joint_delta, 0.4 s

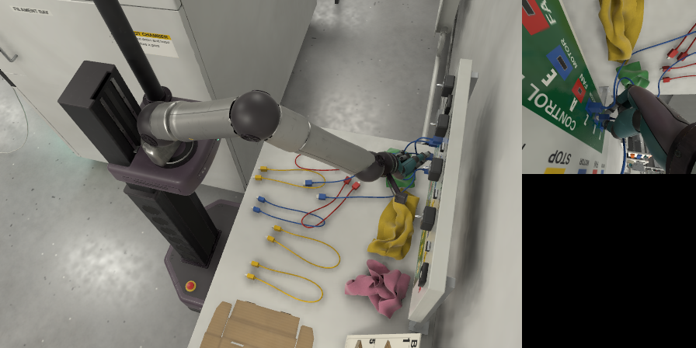R joints 9 61 20 80 68 23 77, 726 182 206, 71 70 -8, -17 6 -98, 0, tips 12 37 124, 16 58 125, 7 45 63, -10 42 56, -22 42 51. Torso joints 807. Base. Camera 635 -531 1276, -27 45 -85, 94 30 -14

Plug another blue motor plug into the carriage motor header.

R472500462468471528562500t505520492i504480491m500500500r500500500l500500500 B500500500
